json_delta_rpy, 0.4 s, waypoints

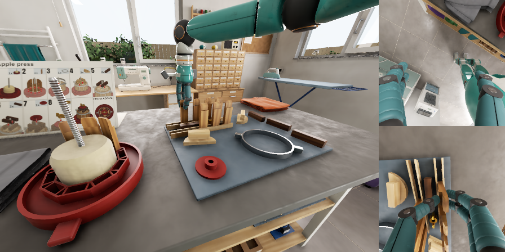R 557 -381 924, 5 -2 -100, 93 -37 6, 9, tips 0 -11 145, 12 15 146, -12 14 146. L 275 392 1181, 0 0 -100, 0 -100 0, 126, tips 0 75 145, 12 -74 147, -12 -74 147. Base. Head -42 26. Camera 176 -62 1071, 67 -61 -44, -67 -74 0

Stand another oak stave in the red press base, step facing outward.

{"right": {"position": {"x": -2.0, "y": 8.5, "z": 30.8}, "rotation": {"roll": 0.0, "pitch": -0.1, "yaw": 0.4}, "grip": 0.00, "thumb": {"thumb_x": 0.0, "thumb_y": 19.3, "thumb_z": -10.1}, "index": {"index_x": 0.0, "index_y": -15.3, "index_z": -6.3}, "middle": {"middle_x": 0.0, "middle_y": -15.9, "middle_z": -6.9}}, "left": {"position": {"x": 0.1, "y": -0.9, "z": 0.1}, "rotation": {"roll": -0.3, "pitch": 0.1, "yaw": 0.0}}, "base": {"forward": 0.1, "left": 0.0, "turn_left": 0.0}, "head": {"pan": 0.1, "tilt": 0.0}}
